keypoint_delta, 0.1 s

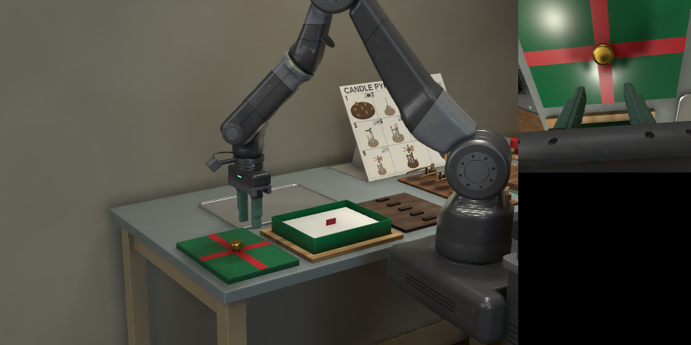R -26 602 1632, 1 100 0, -53 0 85, 46. Base. Camera 685, 0 29 96, 100 1 0

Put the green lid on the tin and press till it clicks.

R474507485498500499498500499 B500500500
